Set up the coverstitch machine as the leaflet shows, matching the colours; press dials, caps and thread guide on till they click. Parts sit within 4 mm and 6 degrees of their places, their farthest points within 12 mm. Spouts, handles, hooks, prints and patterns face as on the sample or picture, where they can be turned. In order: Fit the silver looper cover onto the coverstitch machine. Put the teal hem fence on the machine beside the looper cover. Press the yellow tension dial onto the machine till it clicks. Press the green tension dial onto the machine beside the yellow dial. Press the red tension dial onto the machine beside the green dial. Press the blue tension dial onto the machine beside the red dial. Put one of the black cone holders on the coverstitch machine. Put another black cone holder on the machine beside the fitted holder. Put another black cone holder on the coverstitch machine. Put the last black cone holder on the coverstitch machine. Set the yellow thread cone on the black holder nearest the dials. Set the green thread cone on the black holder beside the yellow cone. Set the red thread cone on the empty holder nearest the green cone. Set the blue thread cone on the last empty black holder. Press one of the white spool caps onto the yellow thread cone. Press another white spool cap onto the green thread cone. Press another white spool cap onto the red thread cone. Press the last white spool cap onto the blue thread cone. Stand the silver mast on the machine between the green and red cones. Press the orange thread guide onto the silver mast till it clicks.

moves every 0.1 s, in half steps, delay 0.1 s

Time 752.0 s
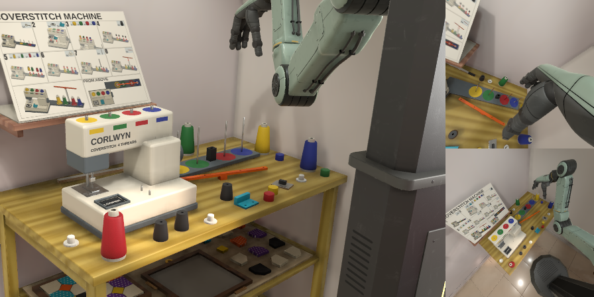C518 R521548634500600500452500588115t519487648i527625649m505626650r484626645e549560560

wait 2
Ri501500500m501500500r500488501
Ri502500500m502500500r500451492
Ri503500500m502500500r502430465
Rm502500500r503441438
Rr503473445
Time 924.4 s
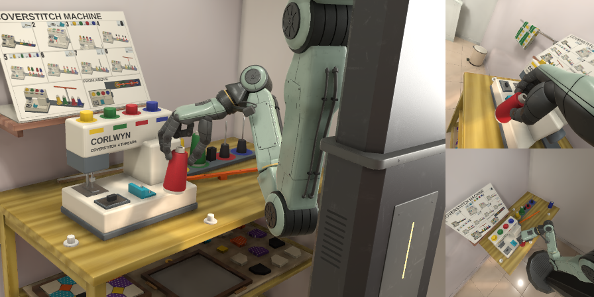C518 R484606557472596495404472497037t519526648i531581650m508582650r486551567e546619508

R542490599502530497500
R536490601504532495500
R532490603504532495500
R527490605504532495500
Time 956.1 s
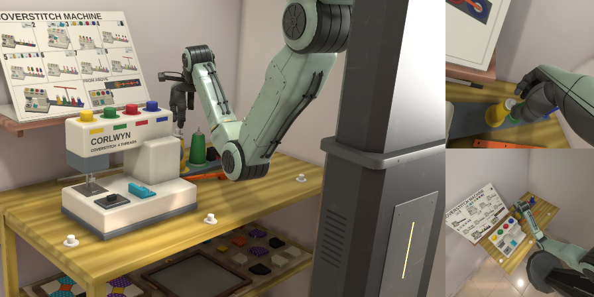C518 R474607637498599512476488596030t519532648i531580649m508580650r487549579e522605543

R534490397506512499500
R531494398507512498500
R527494397505512496500
R522494393505510496500
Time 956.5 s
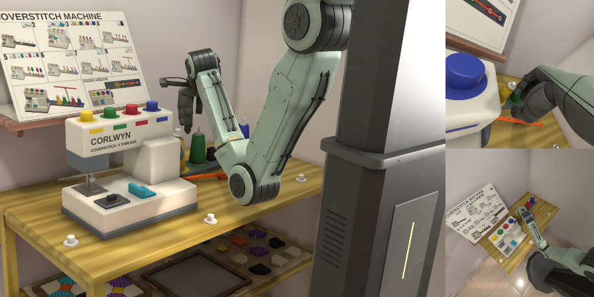C518 R482604615500598518485482597031t519531648i531581649m508581650r487549579e527613527

R518492392505510496500
R509492393504508495500
R495492395504504495500
R479492400
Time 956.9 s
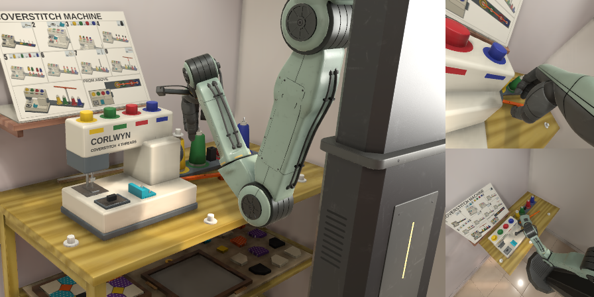C518 R486602592503597523491477597031t519531648i531581649m508581650r487549579e533617512

R462492405500498497500
R446494413500492497500
R433498420500486497500
R424504426498480499500
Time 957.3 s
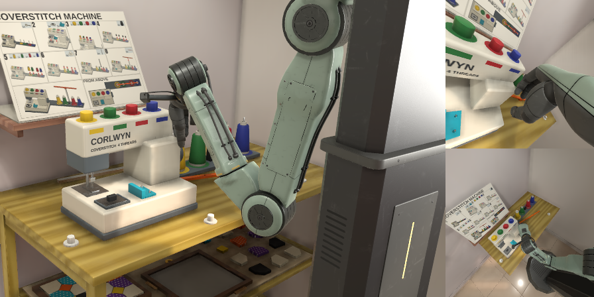C518 R478600571504596526489475596031t519531648i531581649m508581650r487549579e533618505

R421512429496476499500
R422520427494470501500
R428528426493468502500
R432538427492466504500
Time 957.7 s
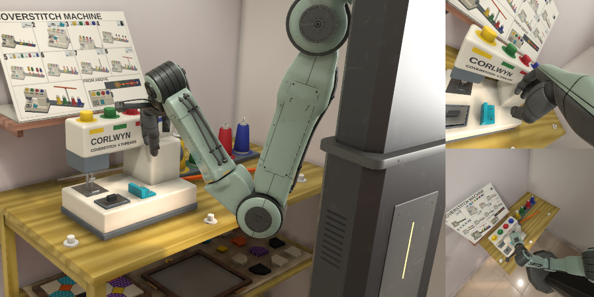C518 R461603555501597525472476593031t519531648i531581649m508581650r487549579e530618502

R435544427492464504500
R436548430493464502500
R435552434492466501500
R431554439490468500500
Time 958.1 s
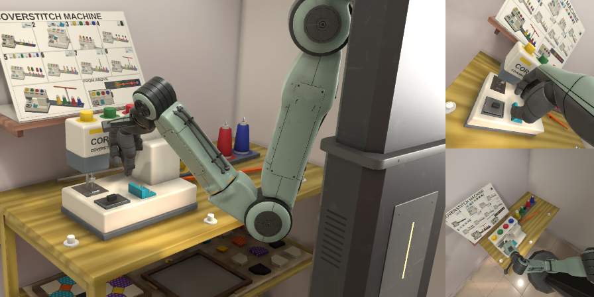C518 R447612539494598520449479584031t519531648i531581649m508581650r487549579e534618499

R429558442492468501500
R429564448492470501500
R434570454491470498500
R449568465493474499500
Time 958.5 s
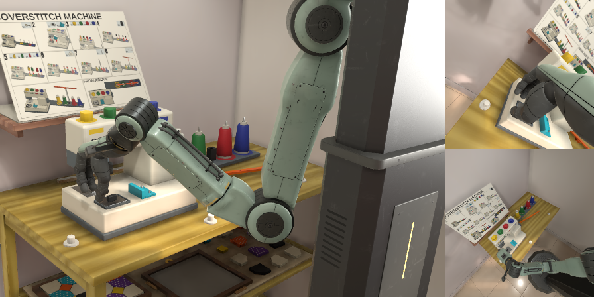C518 R431625526491599513431485571031t519531648i531581649m508581650r487549579e533618498

R463562476493480499500
R477550484496484499500
R487536490497488500500
R494524495497492500500
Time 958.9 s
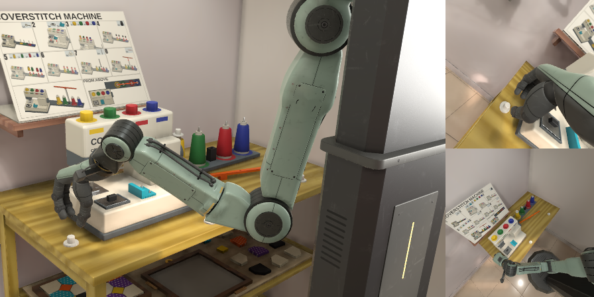C518 R423638520492599508420489560031t519531648i531581649m508581650r487549579e533618499

R495514496
R497506498
hold
R500502500
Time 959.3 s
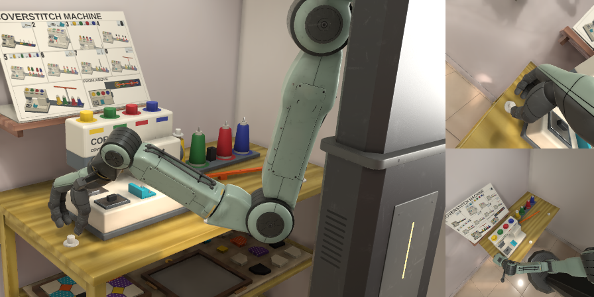C518 R421641519492599506418490557031t519531648i531581649m508581650r487549579e534618499

hold
hold
hold
R500506500
R500516500500498500500
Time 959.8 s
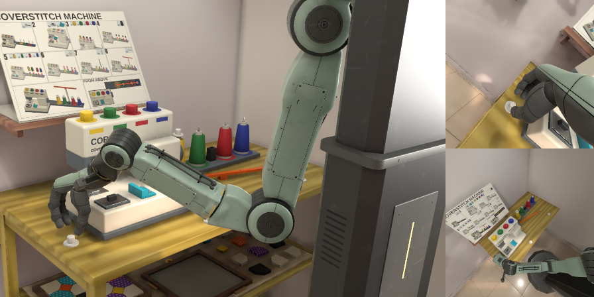C518 R421642519492599506418490557031t519531648i531581649m508581650r487549579e534618499

R502522501
R502524501
R501522498
R501516498t500502500m500499500
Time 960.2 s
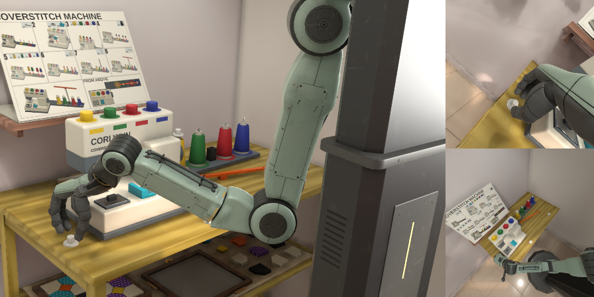C518 R422647520492599506418490556031t519531648i531581649m508581650r487549579e536619499

R500510500t500505500i500497500m500495500
R499506502
Rt500504500i500496500m500495500
Rt500503500i500496500m500495500
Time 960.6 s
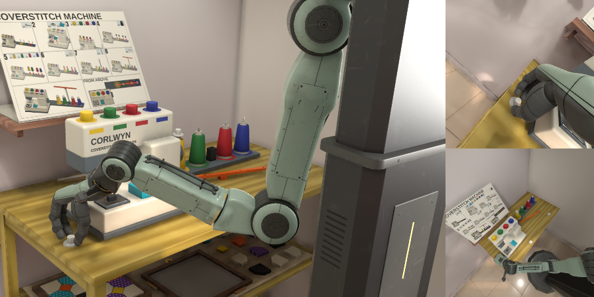C518 R422649520492599506418490556024t520535648i531579650m508577650r487549579e536619499

Rt500503500m500495500
Rt500503500i500496500m500495500
Rt500504500i500496500m500495500
Rt500504500i500496500m500495500
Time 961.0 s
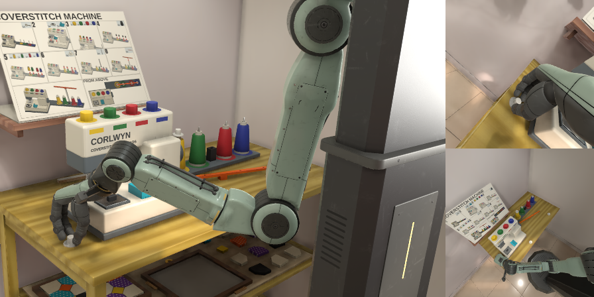C518 R422649520492599506418490556014t520539649i531574650m508570650r487549579e536619499

Rt500499500i500496500m500500499
Ri500496501m500501500
Ri500496501
Ri500495500
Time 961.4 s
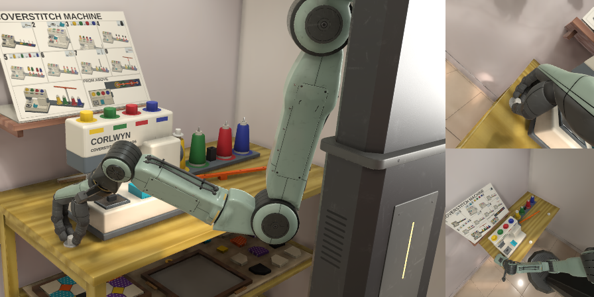C518 R422649520492599506418490556012t520538649i531569650m508570650r487549579e536619499

Rt500502500i500498499m500499500
Rt500506499i499497499m500497499r500500499
Rt500508498m500497498r500500496
Ri499497499
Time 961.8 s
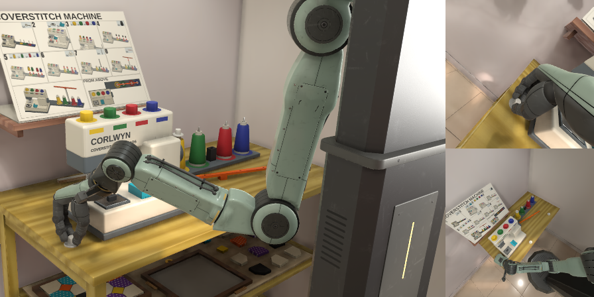C518 R422649520492599506418490556010t520539649i531567650m508569650r487549579e536619499

R500498500t501508498i499495498m500496498r500500496
R500490500t501509498i499494498r500500497
R500480500i499495498r500500497
R503460500499500502500r500501497
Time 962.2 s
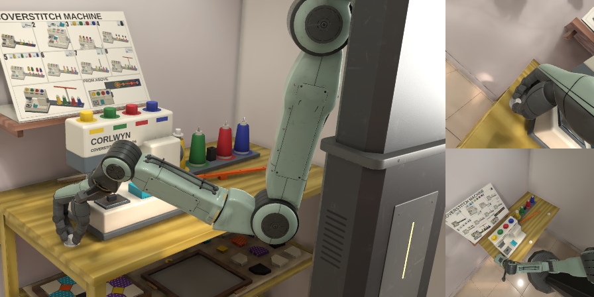C518 R422648520492599506418490556008t519540648i531566650m508569649r487549574e536619499

R508442503497500500500r500501497
R519424515496498499500
R533410526494496498500t501510497i499495498m499495498r500501497
R546412536493494499500t501511497i499494498
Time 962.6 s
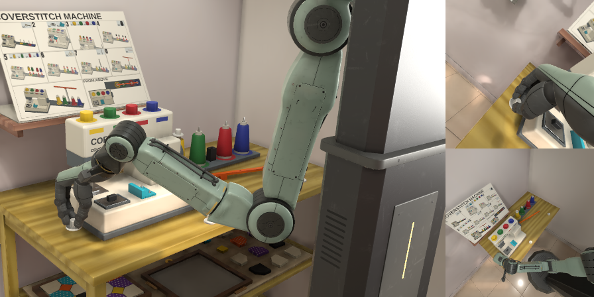C518 R424635521491600504418490556008t519540649i531566650m509569649r487550570e534618499

R558420545490492500500t502513496m499494498r500501498
R568432553488492499500r500501499
R571440558490492500500i498494498
R569452561493494499500i498493498
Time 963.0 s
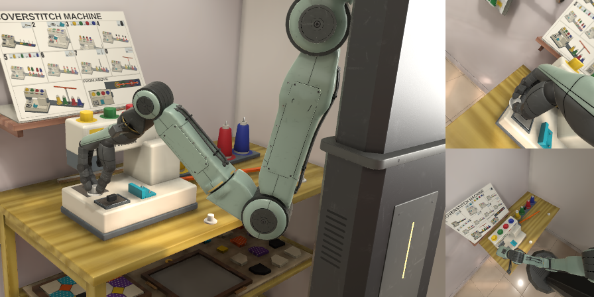C518 R436617530490599497415494552007t520541648i531566650m508568649r487551568e533618502

R571460562493494499500
R571468562493496499500
R569474564493498502500
R568480566496500502500
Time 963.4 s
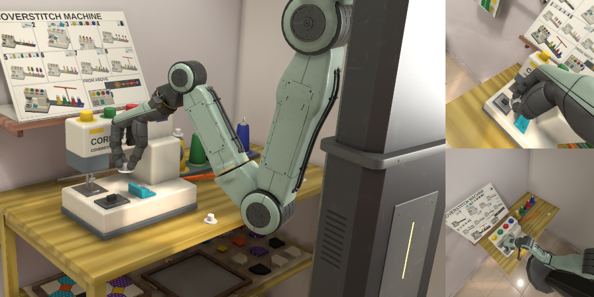C518 R452608543489599490413495548007t520541648i531566650m508568650r487551568e534618507

R568486568496502502500
R570490572498504503500
R574492578500508503500
R574494578503510502500
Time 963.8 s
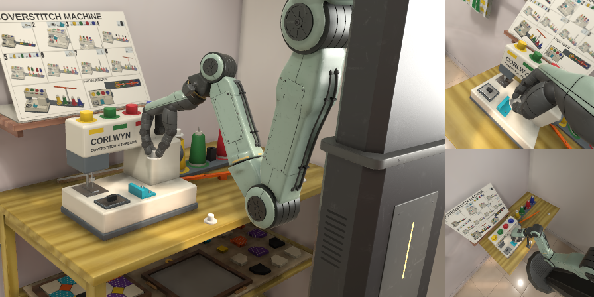C518 R467604558486598487413494549007t520541648i531566650m508568650r487551568e537618512

R573498579504514501500
R570498582506516499500
R565498586508518496500
R556500591509518495500
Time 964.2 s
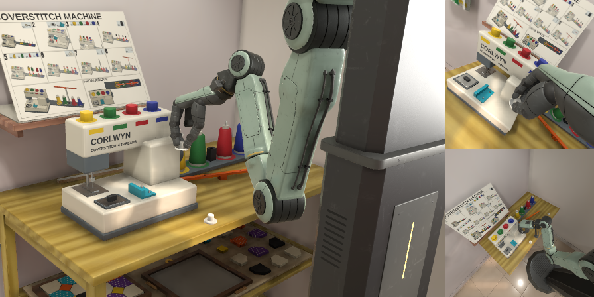C518 R483603576483598491419491557007t520541648i531566650m508568650r487551568e541617517

R544500597509518495500
R530500602506518495500
R515500605506518495500t500512496m500495498
R502502608508516493500
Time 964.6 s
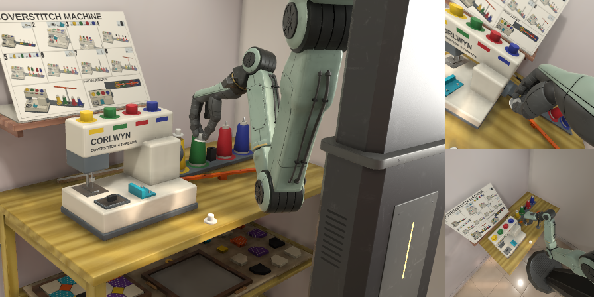C518 R493603597485599499427490567007t520541648i531566650m508568650r487551568e541615527

R494504609506512495500
R487504609505510496500
R482504608505512496500
R478506607505512496500
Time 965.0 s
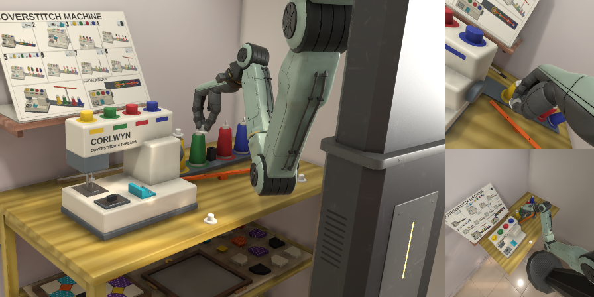C518 R493604621488599503433490573007t519541648i531566650m508568650r487551568e538610541

R478508607505510496500
R480508601506510495500
R485508587505508496500
R490508568505508496500
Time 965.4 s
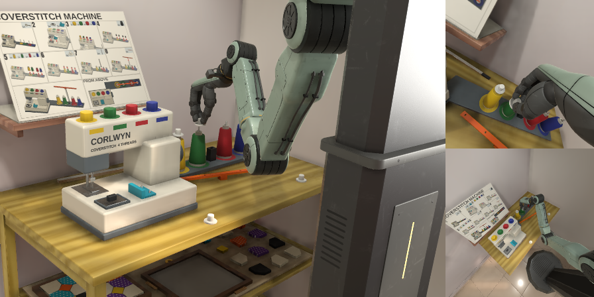C518 R490605645492600505438491578007t519541648i531566650m508568650r487551568e534602554

R493506548
R494504531504504498500
R497504518t501510497i499494497m500495498
R497502510503502500500t501508498i499495498m500496498
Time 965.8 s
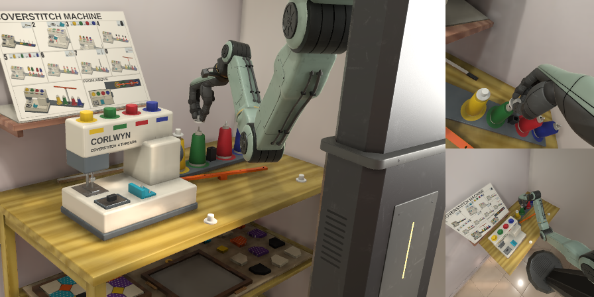C518 R488607657494600508442491581007t519541648i531566650m508568650r487551568e532597560

hold
R500500503
R499500502m500497499
hold
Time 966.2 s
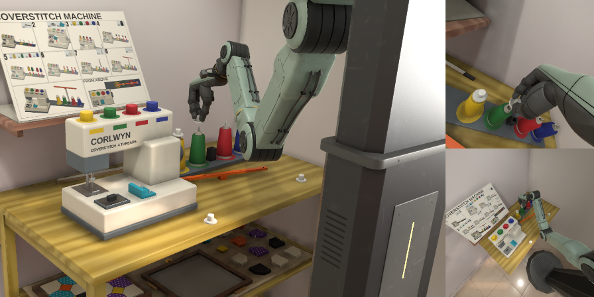C518 R488607658495600508442490581008t519540648i531566650m508568649r487551568e532597560

hold
hold
R500508500
R499516502
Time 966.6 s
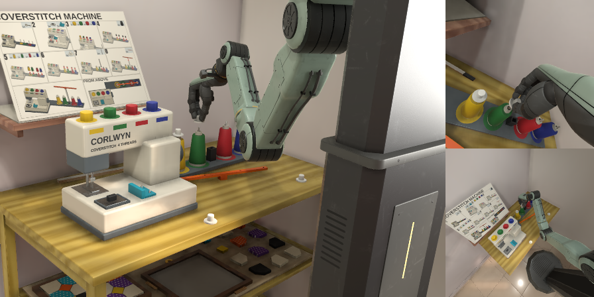C518 R488607658495599509442490581008t519540648i531566650m508568650r487551568e532597560

R497518500
R498516499
R500516500
R500518500
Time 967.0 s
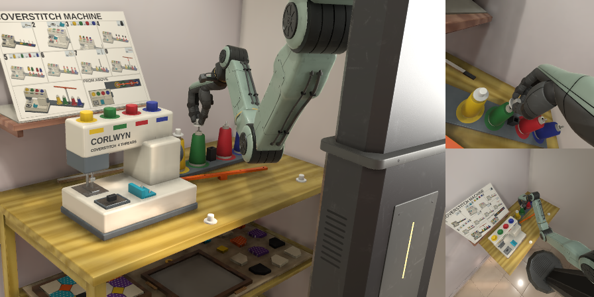C518 R488611658495599508442490581008t519540648i531566650m508568650r487551568e532598559

R500522500
R500526500t502510497m500496498
R499526502
R497528500498500499500i499496499
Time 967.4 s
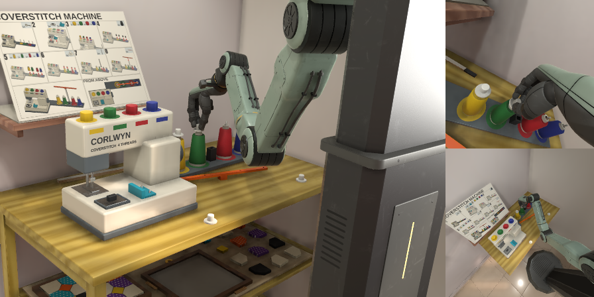C518 R488615658494599509442490581008t519540648i531565650m508568649r487551568e532599557

R497536500497500498500t502512497
R496542502494500498500t501513497i498495498m500495498
R498544503i498494498
hold
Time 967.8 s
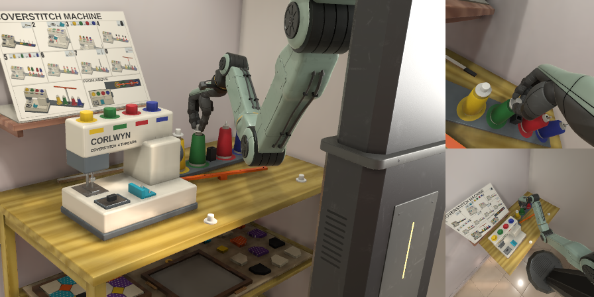C518 R488616658495600508442490581008t519540648i531565650m508568649r487551568e532599557

R499542502
R499538502
R499526502500500500500
R497510500
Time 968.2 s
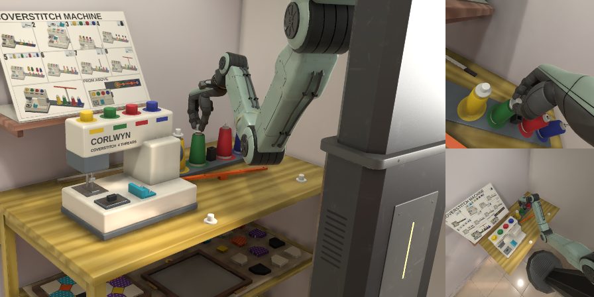C518 R488616658495600508442491581008t519540648i530565650m508568649r487551568e532599558

R497500500502500501500
R499494502
R500490500
hold
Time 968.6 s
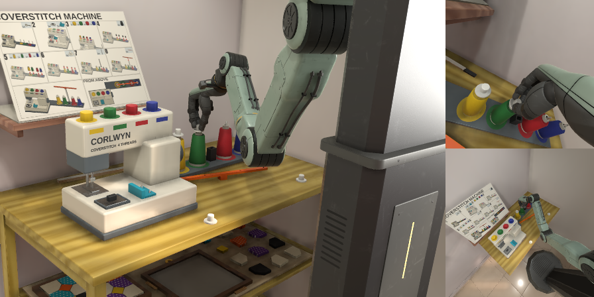C518 R488615658494599508442490581008t519539649i530565650m509568649r487551568e532599557

R497492500
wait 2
Rt501507498i500497499m500497499
Rt500499500i500499500m500499500
Ri500501500m500501500
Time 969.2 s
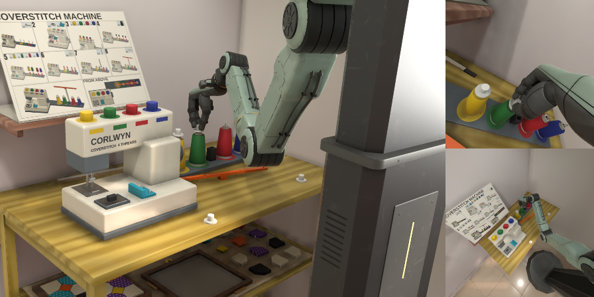C518 R488615658494599508442490581009t519539649i531565650m509568650r487551568e532599557

hold
Rt500500499i500502500m500502500
R500498500i500502500m500502500
Rt500496500i500505500m500505500r500500501
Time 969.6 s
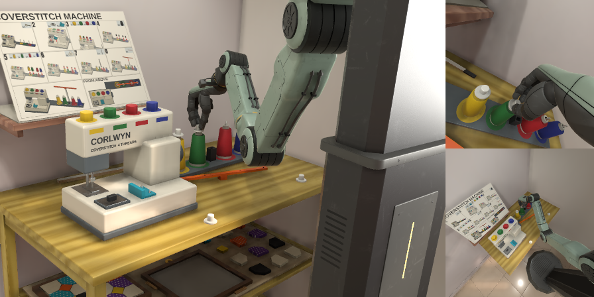C518 R488614658494599509442489581012t519537649i531567650m509570650r487551568e532599557

Rt500494500i500511500m500508500r500498505
Rt501494500i500511500m500508500r500499506
Rt501498500r500499506
Rt501501500r500499506
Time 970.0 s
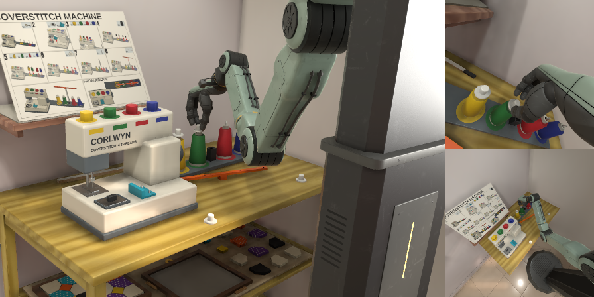C518 R488614658494599509442489581028t519531649i531577650m509578650r487550573e532599557

Rt500502500r500498505
Rr500499504
hold
hold
hold
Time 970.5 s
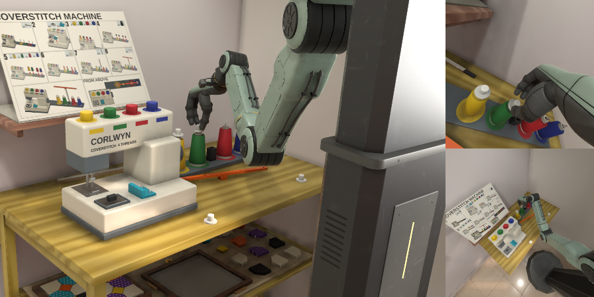C518 R488614658494599509442489581027t519533649i531579650m509579650r487549579e532599557

R500494500
R500484500
R501474498
R501470496500498500500
R504476478500494500500t500498500i500502500m500502500
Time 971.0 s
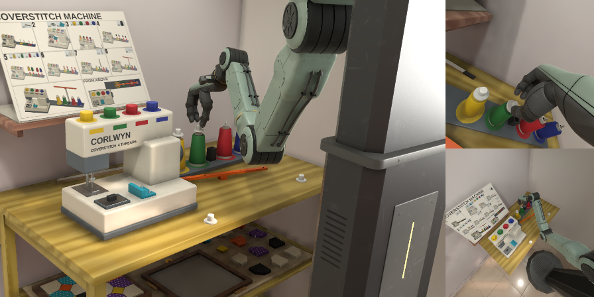C518 R488611658494599509442489581027t519533649i531579650m509579650r487549579e532598558

R510486452502486501500
R515498425502480501500
R519506411500476503500
R520514406500472503500
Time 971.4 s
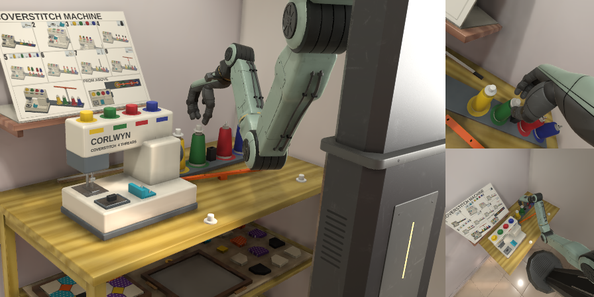C518 R490607648493599510435488575031t519531649i531581650m509581650r487549579e535602554

R521518405500470503500
R521522405499470502500
R520526406499472502500
R521528408499472502500
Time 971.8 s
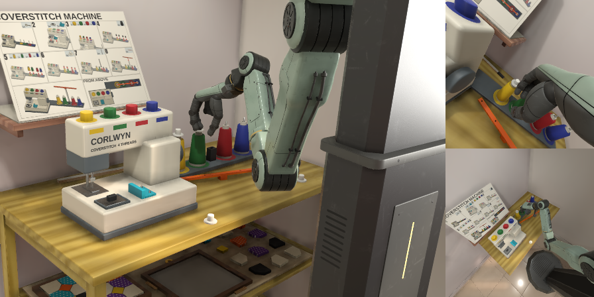C518 R495611625488599509419485557031t519531649i531581650m509581650r487549579e542612537

R522528406498470499500
R522528406498470499500
R524526407497472500500
R523526409497472500500
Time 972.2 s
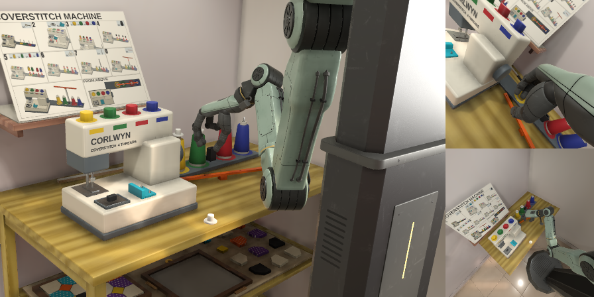C518 R499616606487599508410485541031t519531649i531581650m509581650r487549579e545616526

R521530408498470499500
R518534408497470498500
R514538410497472498500
R511546415497472498500
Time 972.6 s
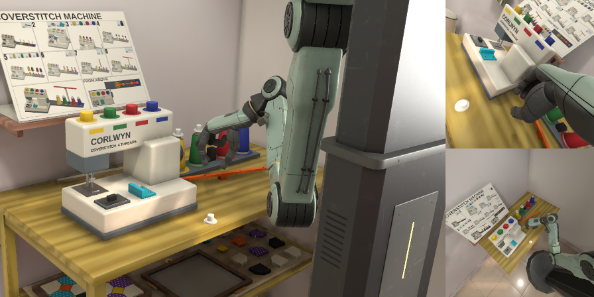C518 R504623586486599505403485520031t519531649i531581650m509581650r487549579e547619511

R504554417496472495500
R499554426496474495500
R494548442497478498500
R493540459498484499500
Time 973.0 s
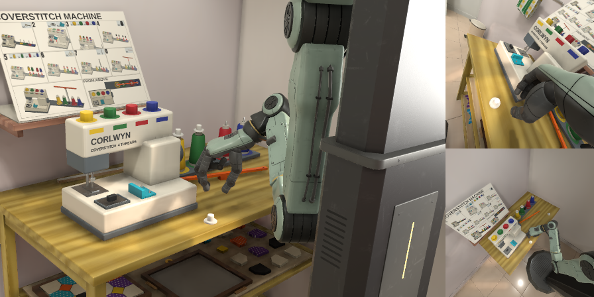C518 R505634568488599501401488500031t519531649i531581650m509581650r487549579e548619496

R494530472498490499500
R496518482498494499500
R499512489
R498506493500498500500
